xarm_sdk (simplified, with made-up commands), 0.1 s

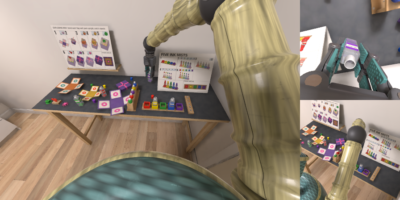R 825 164 125, 1 0 -100, 36 93 1, 29. Camera 129 17 574, 67 14 -73, 21 -98 0
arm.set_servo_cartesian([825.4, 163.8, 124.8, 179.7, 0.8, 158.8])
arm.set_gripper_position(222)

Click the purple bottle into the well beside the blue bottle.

arm.set_servo_cartesian([796.3, 126.9, 147.1, 179.8, 0.6, 158.8])
arm.set_gripper_position(0)
